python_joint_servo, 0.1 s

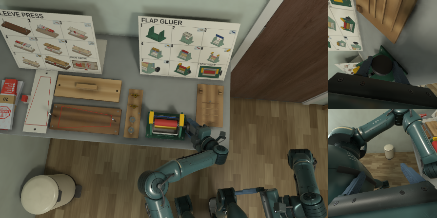R joints 69 19 -21 144 -79 92 26, 215 -11 265, 0 84 -55, 100 0 1, 100. L joints 104 11 -116 99 -128 90 2, 556 81 50, 71 37 -59, -68 20 -70, 54. Torso joints 375. Base. Camera 402 231 1122, 23 -5 -97, -17 -99 1
right.servo_j([1.199, 0.335, -0.358, 2.514, -1.375, 1.607, 0.460])
right.gripper.move(0.100)
left.servo_j([1.813, 0.199, -2.028, 1.730, -2.242, 1.572, 0.033])
left.gripper.move(0.054)
torso.move(0.375)
base.move(0.000, 0.000, 0.000)

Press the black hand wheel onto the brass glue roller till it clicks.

left.servo_j([1.810, 0.193, -2.028, 1.726, -2.241, 1.575, 0.033])
left.gripper.move(0.044)
